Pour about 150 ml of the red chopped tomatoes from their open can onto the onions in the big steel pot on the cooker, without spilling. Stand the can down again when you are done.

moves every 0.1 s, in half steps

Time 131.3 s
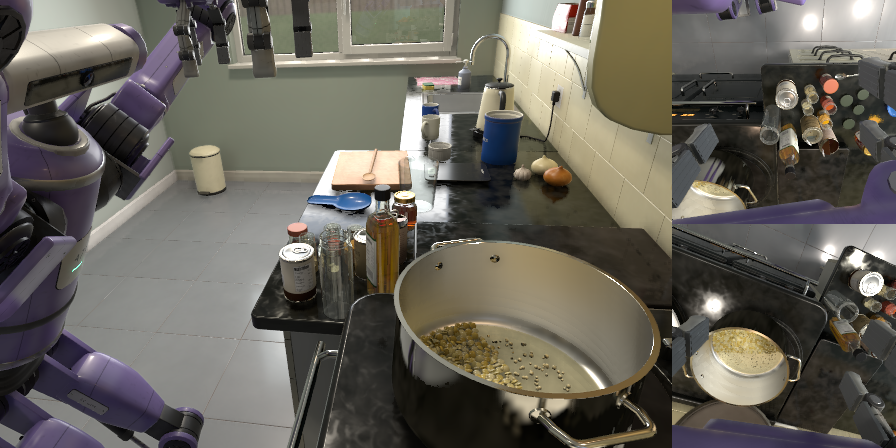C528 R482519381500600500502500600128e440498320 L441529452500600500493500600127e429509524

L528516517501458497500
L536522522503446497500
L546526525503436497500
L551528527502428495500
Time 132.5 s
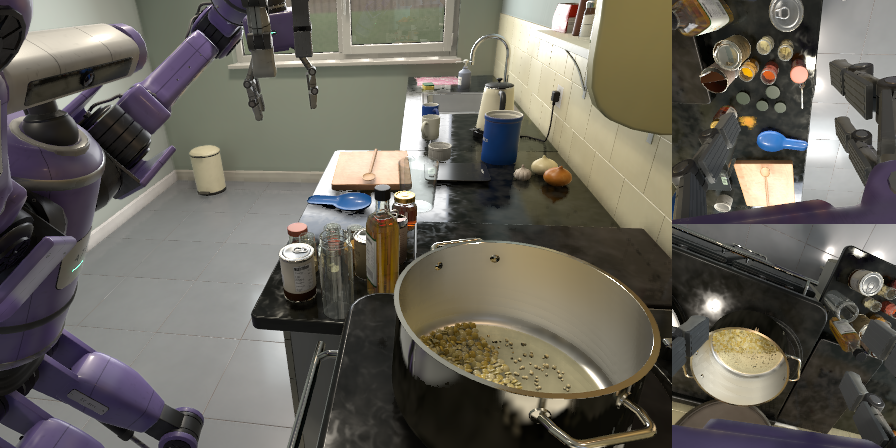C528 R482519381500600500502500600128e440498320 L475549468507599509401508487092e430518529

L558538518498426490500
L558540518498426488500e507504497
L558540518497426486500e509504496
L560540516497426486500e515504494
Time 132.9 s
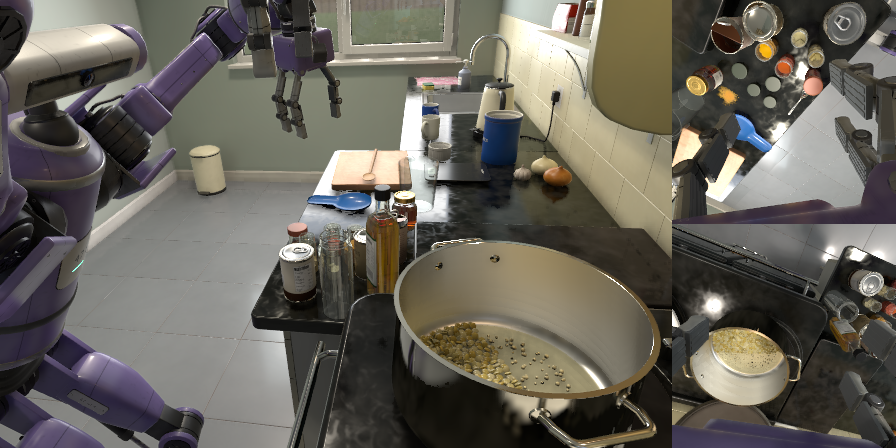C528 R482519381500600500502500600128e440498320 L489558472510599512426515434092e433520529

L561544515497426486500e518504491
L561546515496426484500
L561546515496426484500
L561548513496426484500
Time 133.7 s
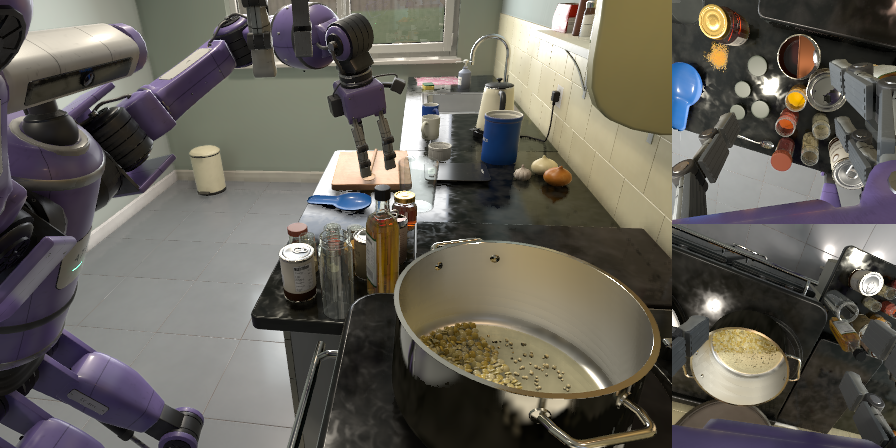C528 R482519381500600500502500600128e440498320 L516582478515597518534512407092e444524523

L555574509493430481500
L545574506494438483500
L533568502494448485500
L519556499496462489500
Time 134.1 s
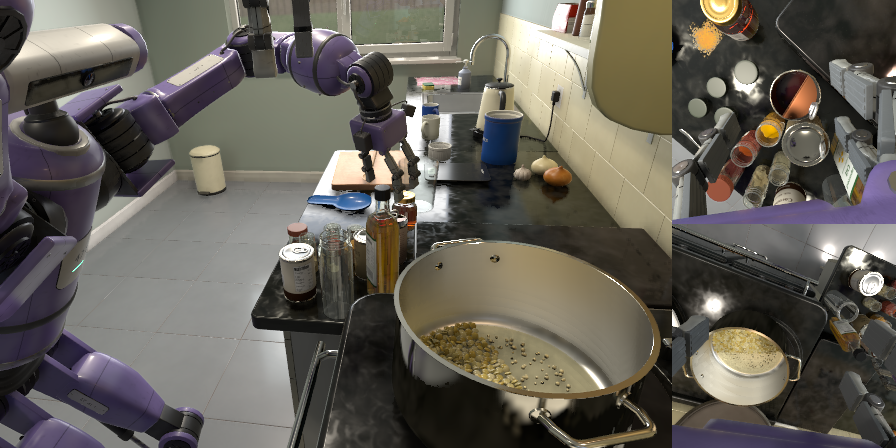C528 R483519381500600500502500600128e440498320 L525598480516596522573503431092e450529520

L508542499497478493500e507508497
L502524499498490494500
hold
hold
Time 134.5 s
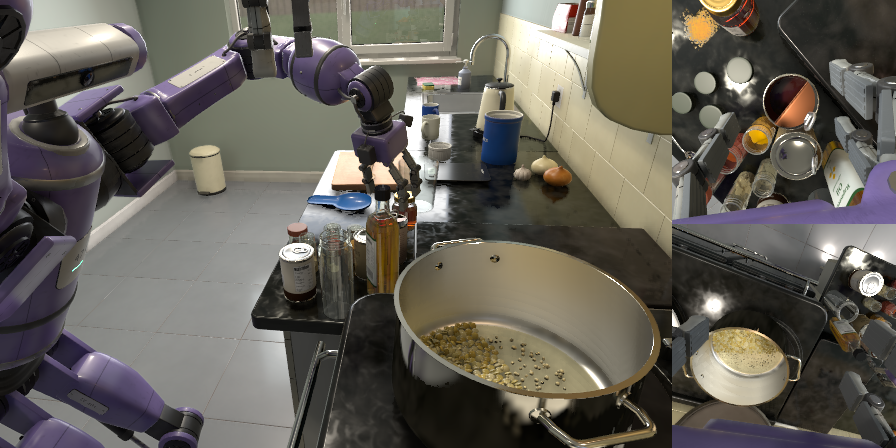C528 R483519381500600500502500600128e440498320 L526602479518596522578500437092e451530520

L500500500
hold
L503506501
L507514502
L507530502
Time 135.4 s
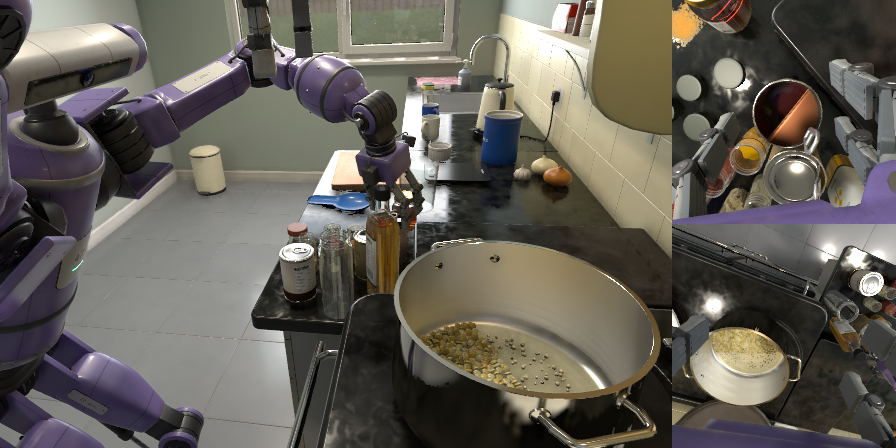C528 R483519381500600500502500600128e440498320 L528616480517596522578500437092e454535519

L500556500e510512494
L500546500e509510495
L500530500
L500518500
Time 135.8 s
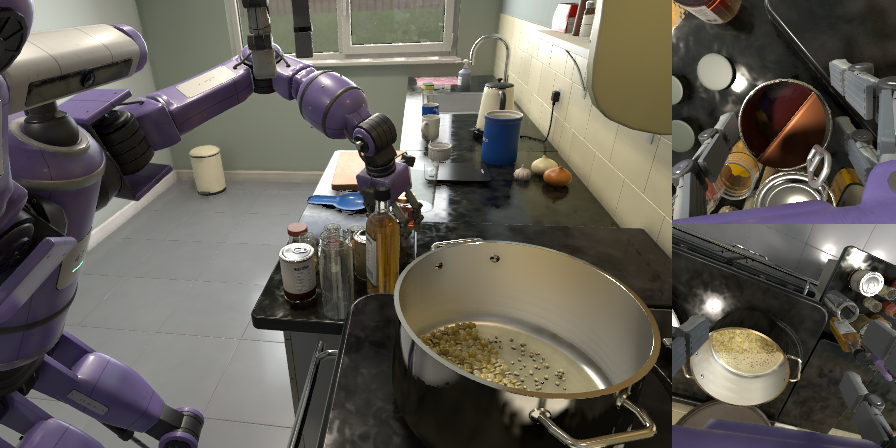C528 R483519381500600500502500600128e440498320 L528626480518596522578500437092e456539518

L500508500
hold
hold
L500498500500500500466
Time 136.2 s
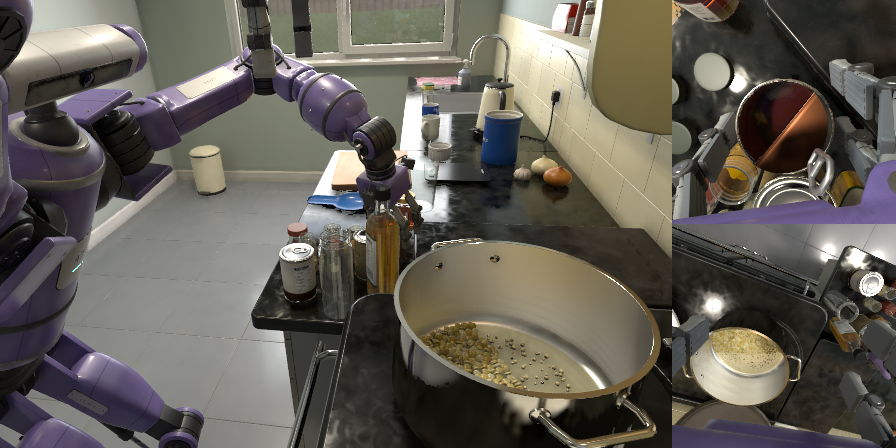C528 R483519381500600500502500600128e440498320 L528627480518596522578500437092e457539518

hold
hold
hold
hold
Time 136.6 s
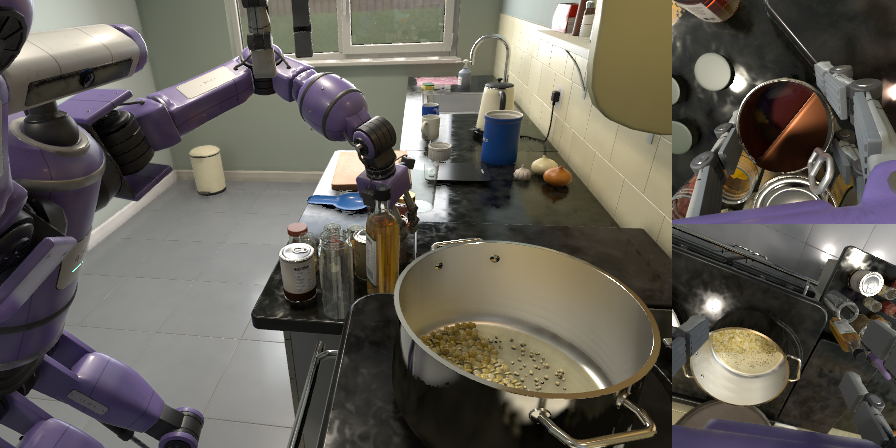C528 R483519381500600500502500600128e440498320 L528627480518596522578500437069e457539518

hold
hold
hold
L500488500
L500472500
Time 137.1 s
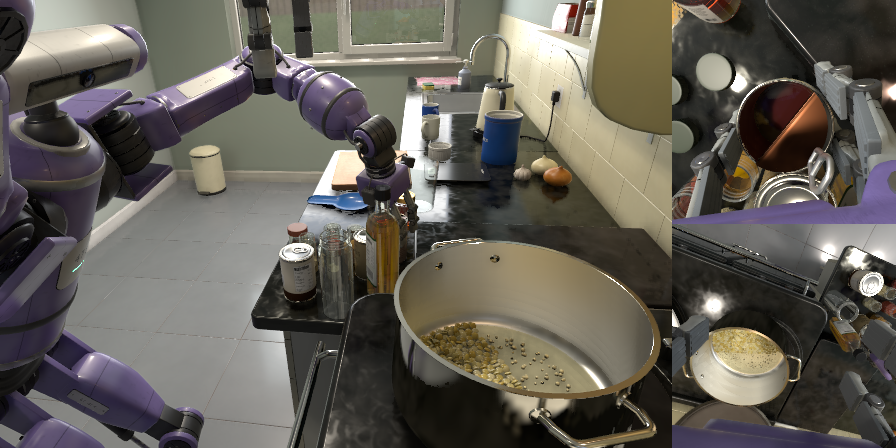C528 R483519381500600500502500600128e440498320 L528625480518596522577500437068e456539518

L502452499498498501500
L504436500
L510418498498500501500
L516408496498500501500e492468495
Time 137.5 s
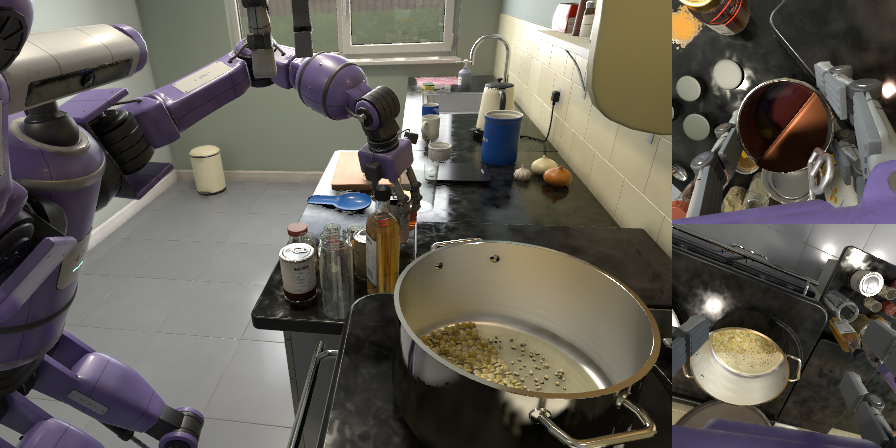C528 R483519381500600500502500600128e440498320 L529610480517596520578500437068e454535519

L520402490496498501500e499466485
L523402482494498502500e507470478
L526406473493498503500e516472468
L531410463493498503500e519472461
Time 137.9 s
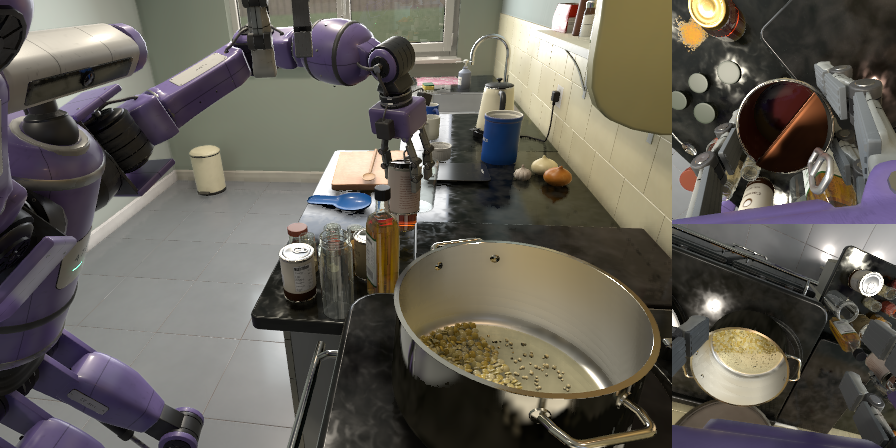C528 R483519381500600500502500600128e440498320 L535588475514598515579498439068e456528514

L530418450493498503500e526476451
L529424437490498502500e529478446
L528432429490498502500e531482441
L526440422488498502500e532482434
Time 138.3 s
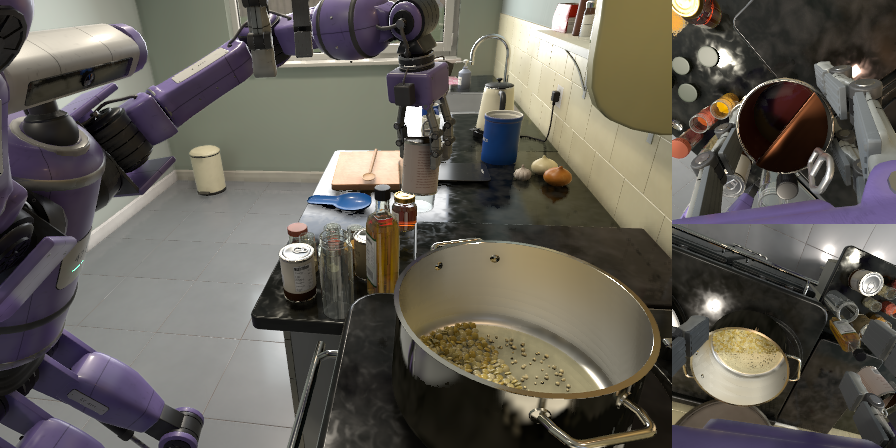C528 R483519381500600500502500600128e440498320 L541572461511599508580496440068e462523502

L523450414488498502500
L519456409486498503500
L515464406486498503500
L514472403486498503500
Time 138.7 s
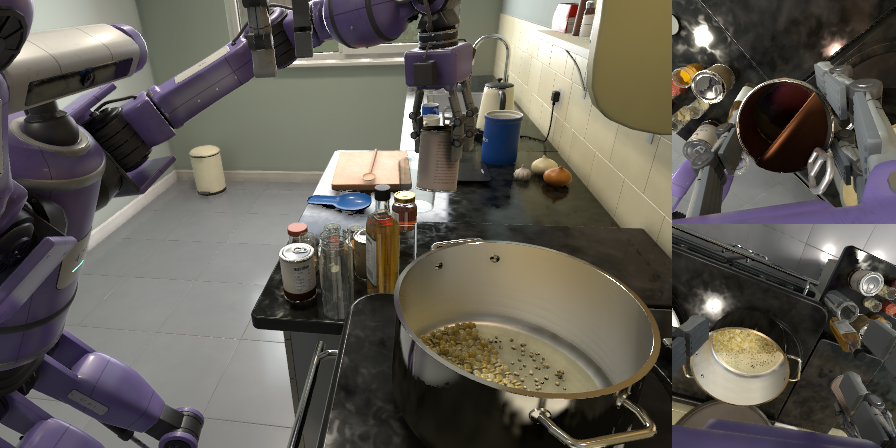C528 R483519381500600500502500600128e440498320 L545564443508600499581493442068e469521486

L511478399484498504500
L506482399484498504500
L502488400484500504500
L499494397482500505500
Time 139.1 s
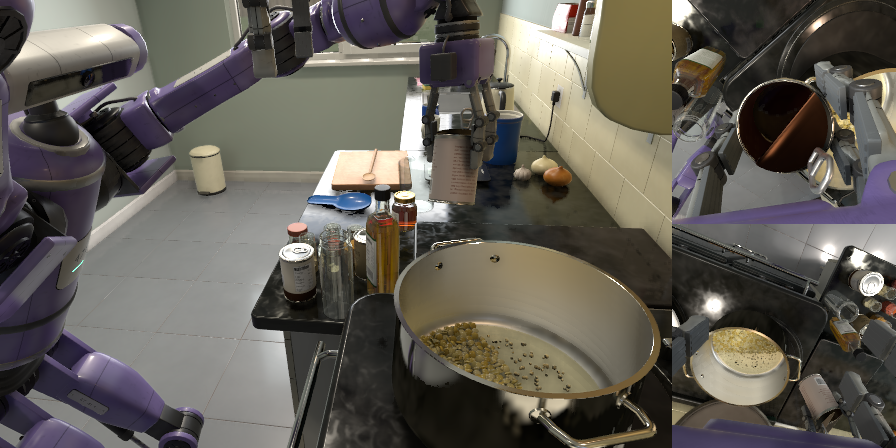C528 R483519381500600500502500600128e440498320 L546560417504599485582488444068e473522469

L499500397481498505500
L495504399481498505500
L493508398479498506500
L491512398476498505500
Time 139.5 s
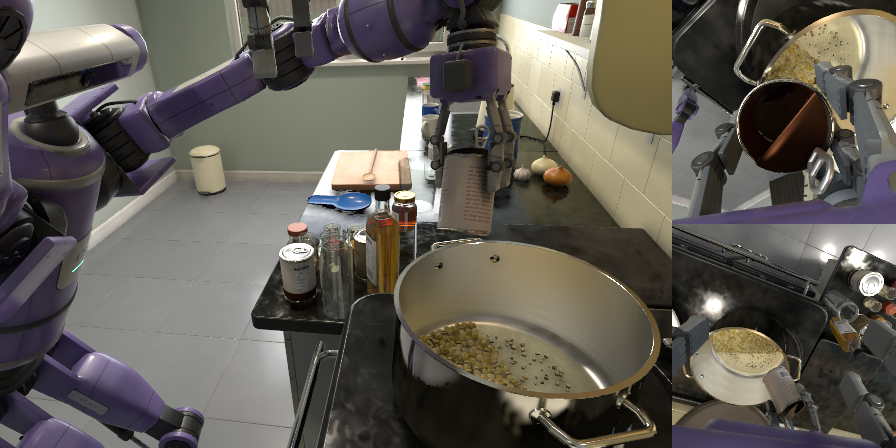C528 R483519381500600500502500600128e440498320 L545562394499595470583484447068e476526456

L487516400476498505500
L484520403477498507500
L482524404475498507500
L483526410473498508500
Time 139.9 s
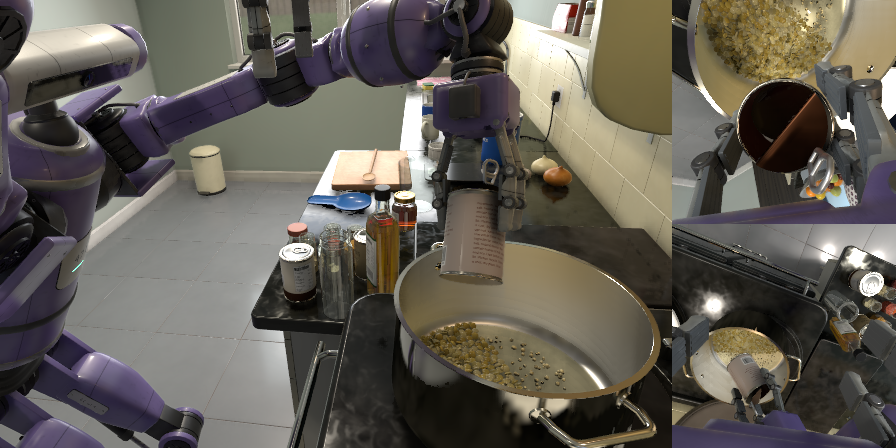C528 R483519381500600500502500600128e440498320 L541567372495588453585479452068e478532449

L486524424477498507500
L489518438480498503500
L491514454484500502500
L493508471488500502500
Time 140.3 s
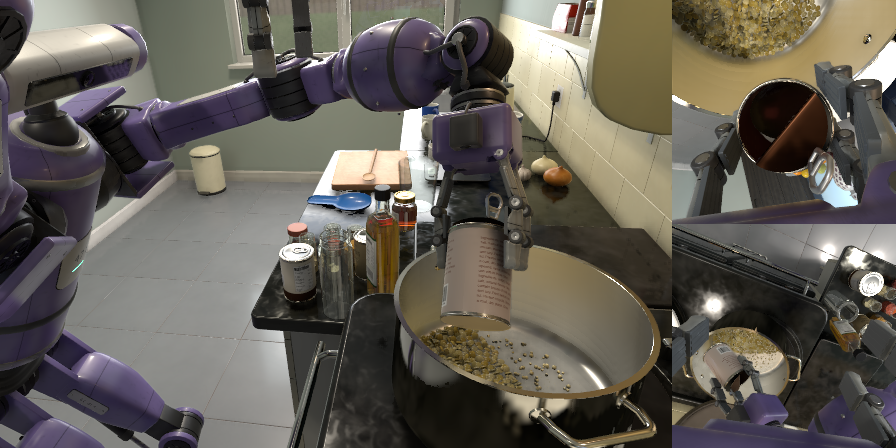C528 R483519381500600500502500600128e440498320 L539571359493581442586476456068e479538447

L497502486
L499500496
L501500502498500501500
Le499494503
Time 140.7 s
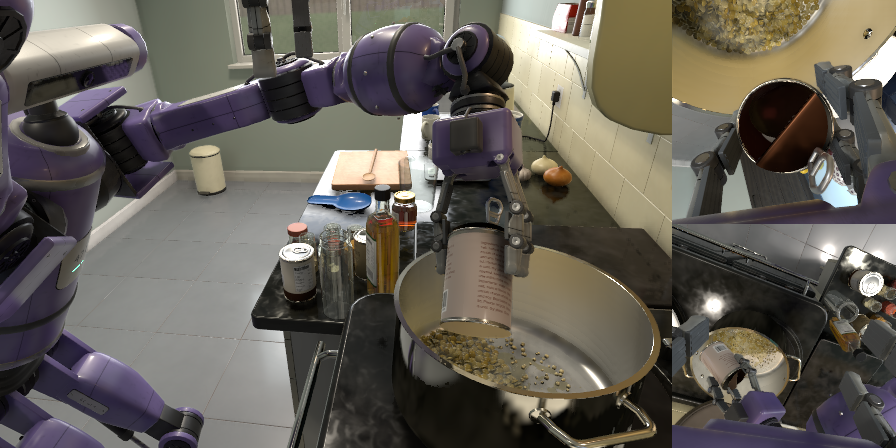C528 R483519381500600500502500600128e440498320 L539572358492580440587476456068e479539447

L501498502
hold
hold
L498498501
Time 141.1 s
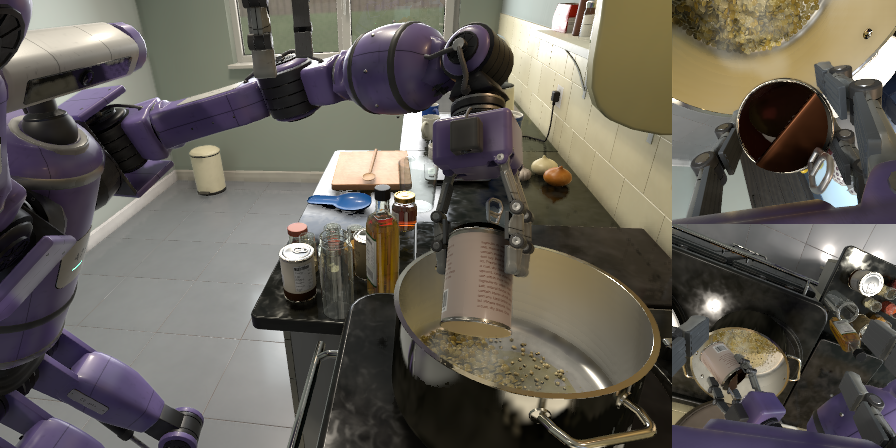C528 R483519381500600500502500600128e440498320 L539572358492580440587476456068e479538447

hold
hold
hold
hold
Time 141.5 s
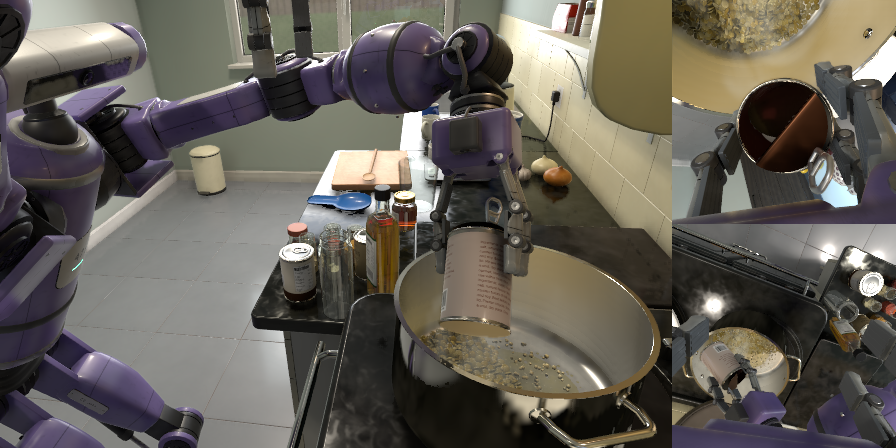C528 R483519381500600500502500600128e440498320 L539571358492580440587476456068e479538448

hold
hold
hold
hold
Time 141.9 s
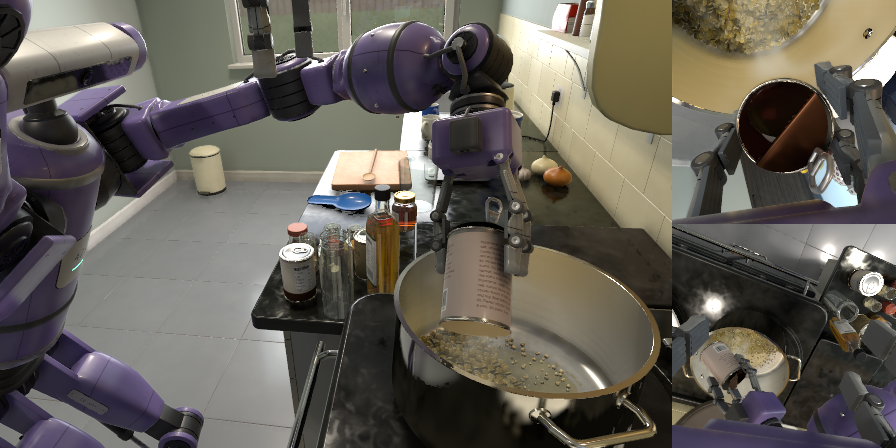C528 R483519381500600500502500600128e440498320 L539571358492580440587476456068e479538448

hold
hold
hold
hold
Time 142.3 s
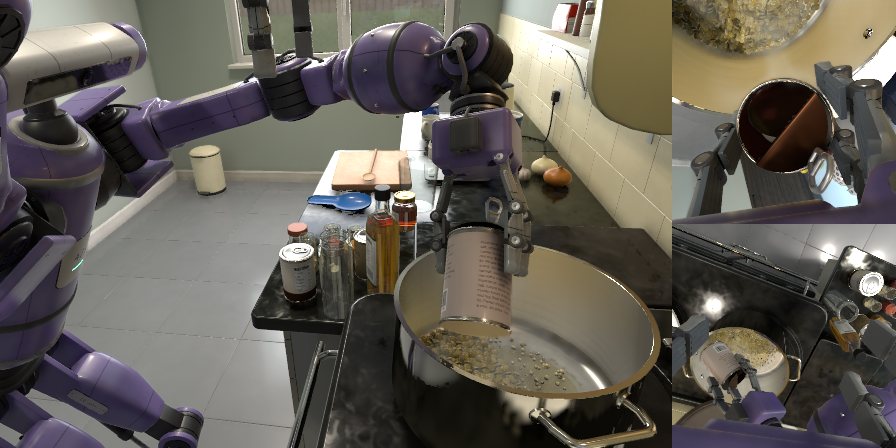C528 R483519381500600500502500600128e440498320 L539571358492580440587476456068e479538448

hold
hold
hold
hold
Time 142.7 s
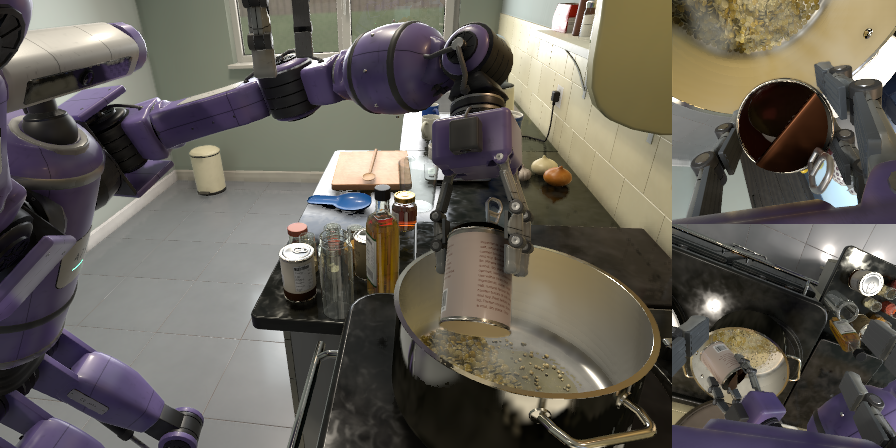C528 R483519381500600500502500600128e440498320 L539571358492580440587476456068e479538448

hold
hold
hold
hold
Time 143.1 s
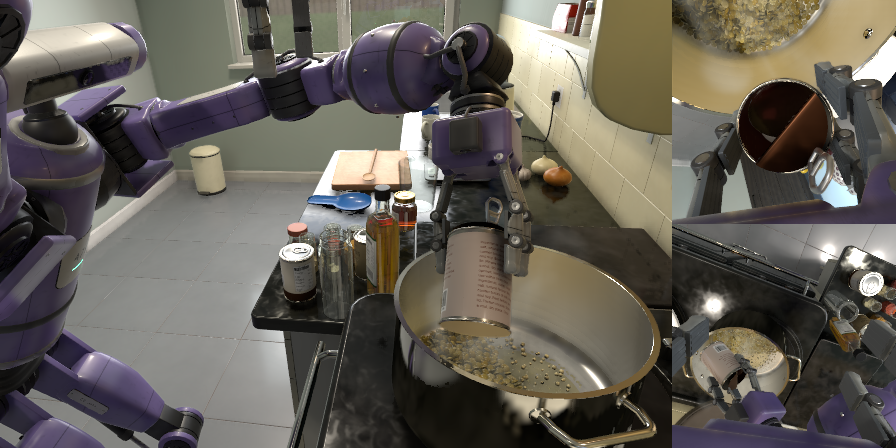C528 R483519381500600500502500600128e440498320 L539571358492580440587476456068e479538448

hold
hold
hold
L502492495494500502500
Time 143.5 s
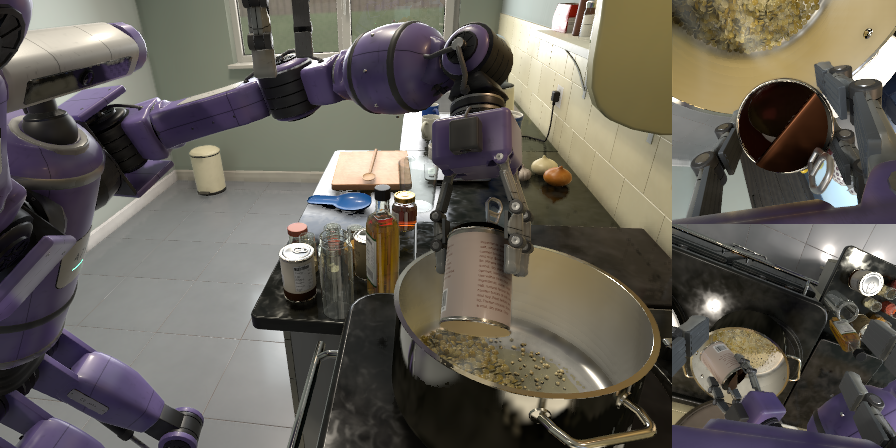C528 R483519381500600500502500600128e440498320 L539571358492580440587476456068e479538448

L506484487488500502500
L507476480481500505500
L508470476473500508500
L508470477469500508500
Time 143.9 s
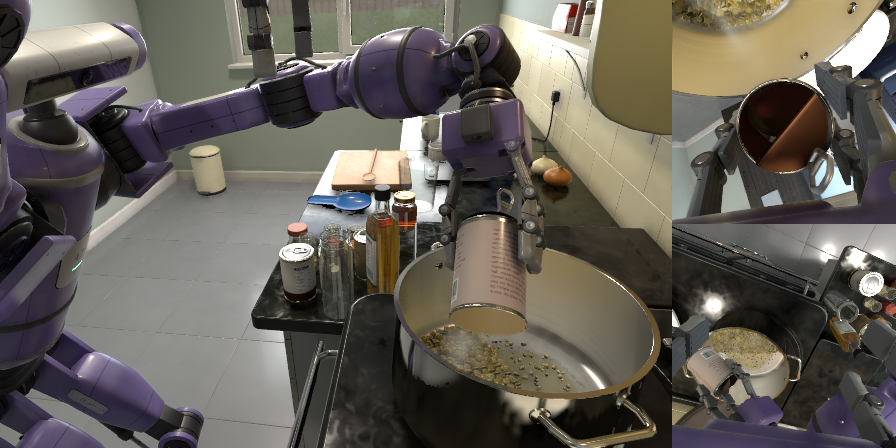C528 R483519381500600500502500600128e440498320 L540566353488568428588473460068e480540445

L509472484467500508500
L507476491467498508500
L506478493467498508500
L504482499467500508500
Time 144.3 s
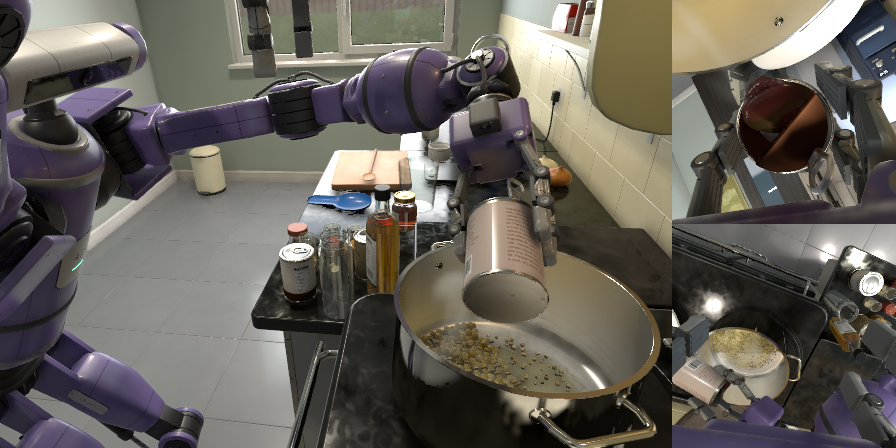C528 R483519381500600500502500600128e440498320 L542561351485547413590470468068e481547449

L502486499469500508500
L503488503469500508500
L504488505468500510500
L503490507469502510500
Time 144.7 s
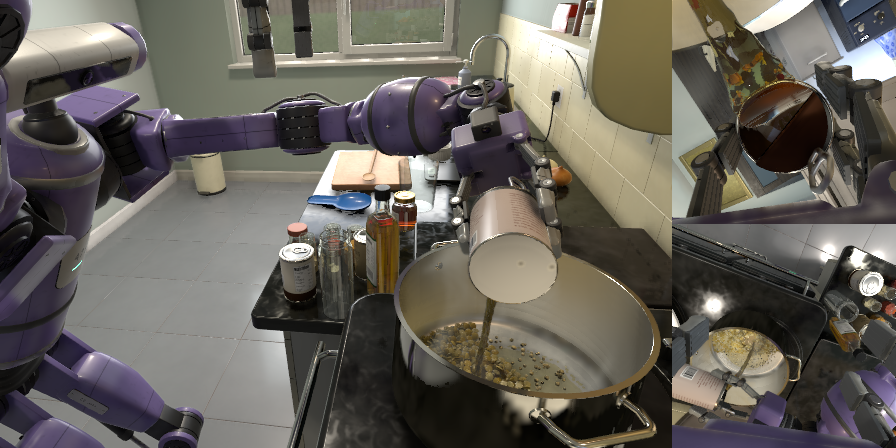C528 R483519381500600500502500600128e440498320 L543558352483524404592469476068e483557454

L501492508471500507500
L500496506479500506500
L502498506484500504500
hold
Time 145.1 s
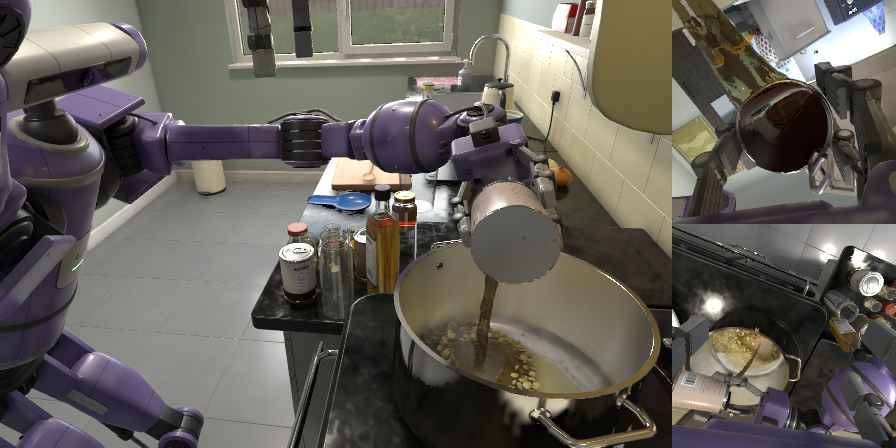C528 R483519381500600500502500600128e440498320 L543557353482509402593469480068e483565457

hold
hold
hold
hold
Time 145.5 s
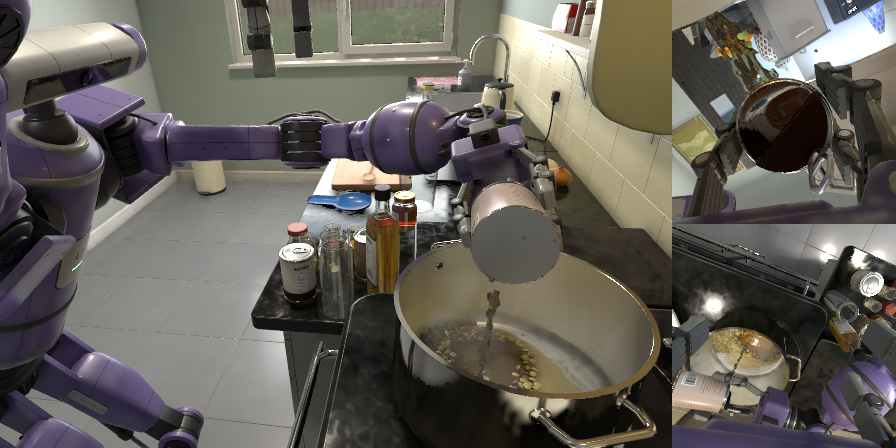C528 R483519381500600500502500600128e440498320 L543557353482509402593469480068e483565457

hold
hold
hold
L497500499506500500500
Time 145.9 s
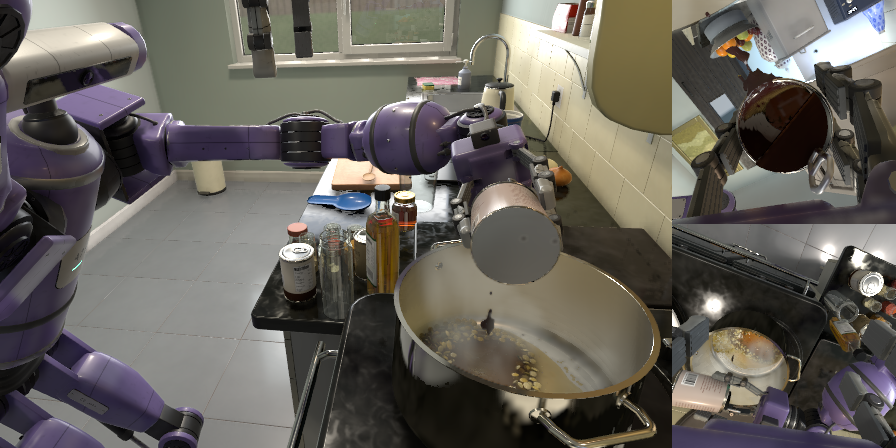C528 R483519381500600500502500600128e440498320 L543558353482510402593469480068e483565457

L499502496512500498500
L498502494519500495500
L497506493525500493500
L497506493529500491500
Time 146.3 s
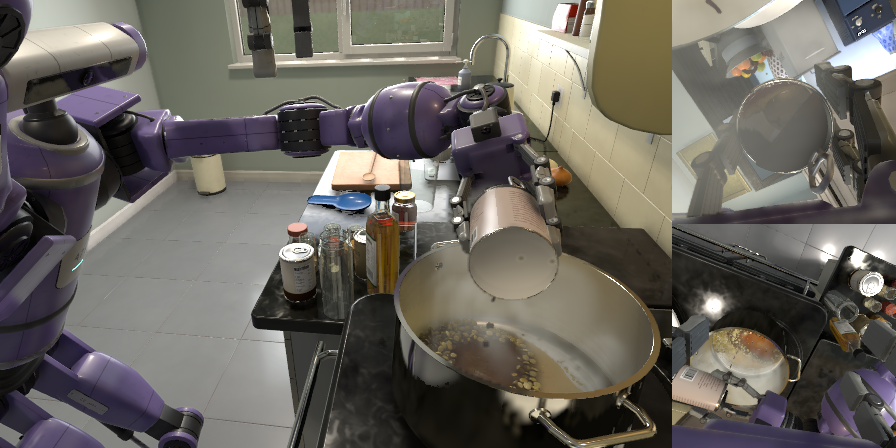C528 R483519381500600500502500600128e440498320 L542559352483526405592469475068e483559455

L495510493531500492500
L496512495533500492500
L496514500533500492500
L495514504531500492500
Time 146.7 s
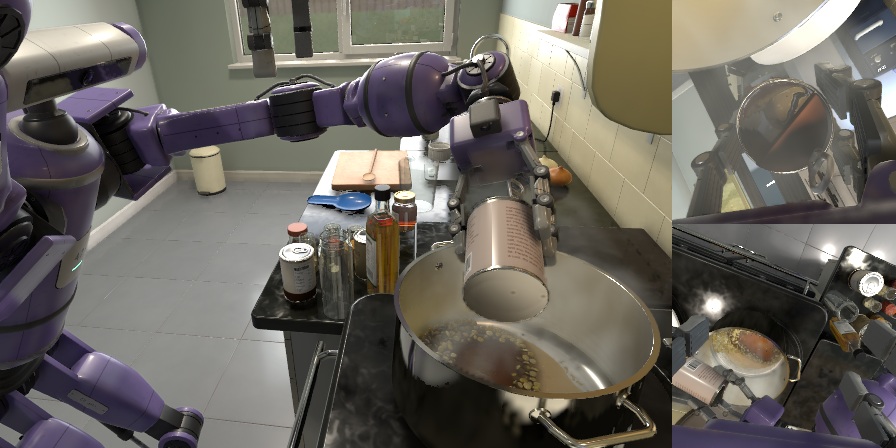C528 R483519381500600500502500600128e440498320 L542561351485550415590470467068e482548450

L496516506531500490500
L494520511531500490500
L491524514531500492500
L493528520531500492500
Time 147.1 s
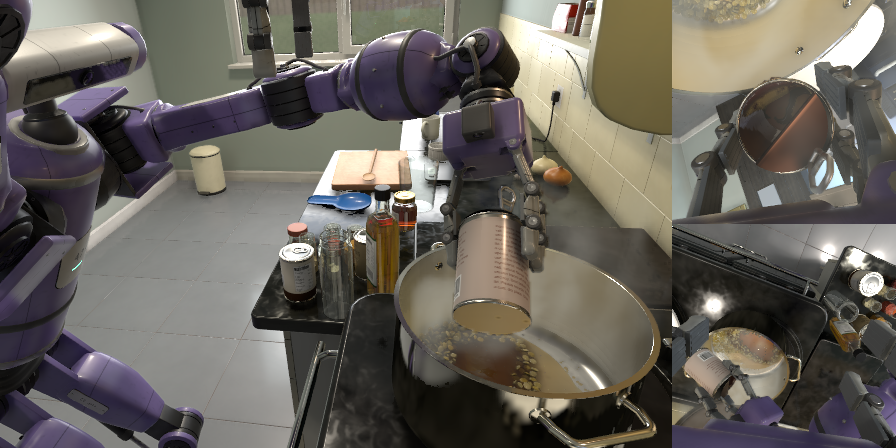C528 R483519381500600500502500600128e440498320 L540566354489570429588473461068e480541447

L492528523529500491500
L492524523521500494500
L494516517514500497500
L497510510
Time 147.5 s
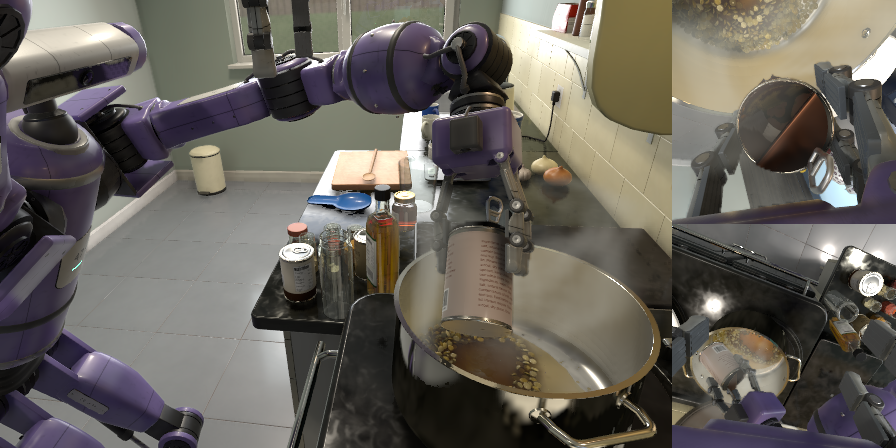C528 R483519381500600500502500600128e440498320 L539571358493580440587476457068e479538448

L499502503502502499500
hold
hold
hold
